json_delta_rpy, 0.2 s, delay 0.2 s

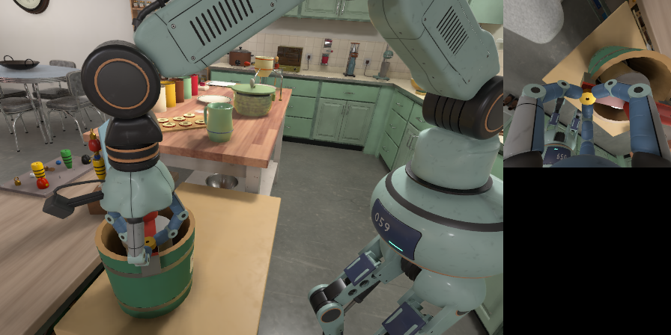R 594 58 885, 0 -1 -100, -12 -99 1, 17, tips 0 -16 131, 15 8 132, -14 9 132. Base. Camera 546 390 1189, -28 -85 -45, -96 28 7

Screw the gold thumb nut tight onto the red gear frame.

{"arm": {"position": {"x": -0.7, "y": -0.1, "z": 0.0}, "rotation": {"roll": 0.1, "pitch": -0.2, "yaw": -24.8}, "grip": 0.01}}
